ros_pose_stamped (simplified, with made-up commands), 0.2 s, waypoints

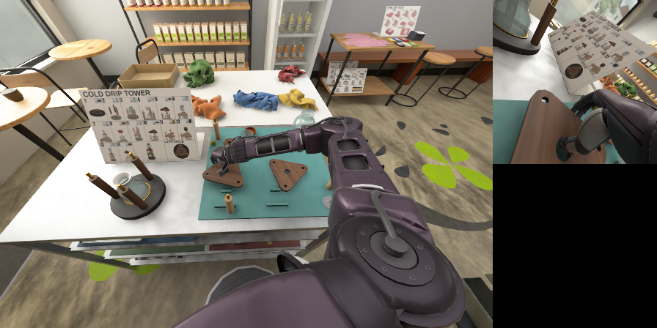R 529 -130 871, 11 3 -99, 94 32 11, 40, tips 12 14 104, 20 66 105, 5 66 105, -9 35 47, -18 35 43. Base. Head -28 52. Camera 118 -38 1398, 55 -29 -78, -46 -89 0
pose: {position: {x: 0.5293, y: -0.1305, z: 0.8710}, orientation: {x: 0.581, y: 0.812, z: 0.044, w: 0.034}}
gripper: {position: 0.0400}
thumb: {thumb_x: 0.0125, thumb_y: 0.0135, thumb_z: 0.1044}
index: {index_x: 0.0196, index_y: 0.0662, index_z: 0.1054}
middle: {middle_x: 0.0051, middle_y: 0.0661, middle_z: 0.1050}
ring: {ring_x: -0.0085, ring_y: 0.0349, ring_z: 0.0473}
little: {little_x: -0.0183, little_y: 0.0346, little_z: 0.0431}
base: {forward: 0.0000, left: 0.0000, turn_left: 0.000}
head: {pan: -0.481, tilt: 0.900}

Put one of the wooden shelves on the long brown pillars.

pose: {position: {x: 0.5305, y: -0.0634, z: 0.9210}, orientation: {x: 0.580, y: 0.812, z: 0.048, w: 0.034}}
gripper: {position: 0.0252}
thumb: {thumb_x: 0.0136, thumb_y: 0.0288, thumb_z: 0.1015}
index: {index_x: 0.0190, index_y: 0.0586, index_z: 0.1045}
middle: {middle_x: 0.0049, middle_y: 0.0595, middle_z: 0.1038}
ring: {ring_x: -0.0086, ring_y: 0.0350, ring_z: 0.0470}
little: {little_x: -0.0180, little_y: 0.0346, little_z: 0.0433}
base: {forward: 0.0001, left: 0.0001, turn_left: 0.000}
